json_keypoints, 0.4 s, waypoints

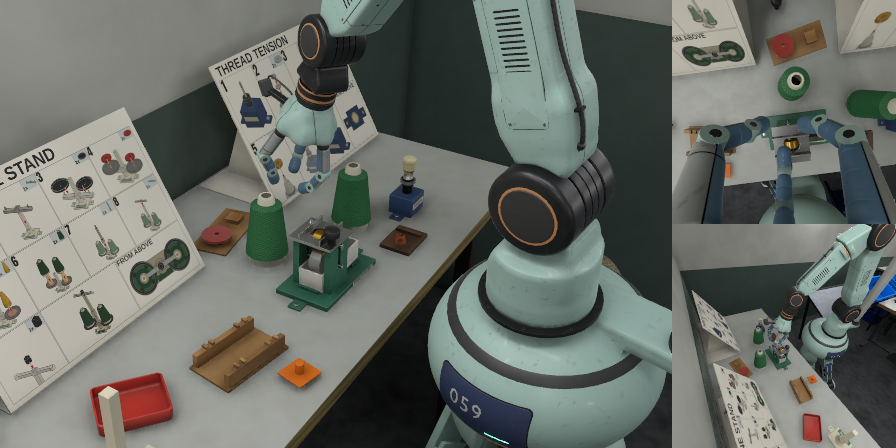R 17 -423 199, 3 -30 -95, -91 38 -14, 37, tips 0 -27 146, 23 13 146, -23 14 147. Base. Camera 806 410 808, -63 -58 -52, -69 72 3
{"arm": {"points": [14.3, -386.9, 313.5, 43.4, -433.6, 203.1, -8.7, -411.8, 194.9], "thumb": [0.0, -27.0, 146.5], "index": [22.5, 12.9, 146.0], "middle": [-22.9, 13.6, 146.6]}, "base": [0.0, 0.0, 0.000]}

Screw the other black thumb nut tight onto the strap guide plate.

{"arm": {"points": [22.0, -430.6, 311.5, 54.1, -467.4, 198.2, 0.3, -485.3, 203.1], "thumb": [0.0, -27.4, 146.5], "index": [22.8, 13.0, 146.1], "middle": [-22.9, 14.2, 146.7]}}
